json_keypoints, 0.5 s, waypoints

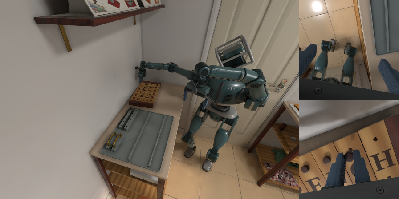R 219 -788 102, 6 -18 -98, -94 -33 0, 16. L 480 -34 359, 0 0 -100, 0 -100 0, 110. Base. Camera 1099 212 854, -57 -56 -60, -70 72 -1
{"right": {"points": [211.3, -766.0, 219.7, 235.4, -782.1, 101.9, 201.7, -793.8, 102.0]}, "left": {"points": [479.6, -33.7, 479.3, 479.7, -98.7, 359.4, 479.5, 31.3, 359.3]}, "base": [0.0, 0.0, 0.000]}

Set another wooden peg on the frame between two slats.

{"right": {"points": [210.4, -764.1, 192.1, 227.6, -783.6, 74.5, 208.4, -790.3, 74.6]}, "left": {"points": [479.6, -33.8, 479.3, 479.7, -98.9, 359.3, 479.5, 31.1, 359.3]}, "base": [0.1, 0.1, 0.000]}
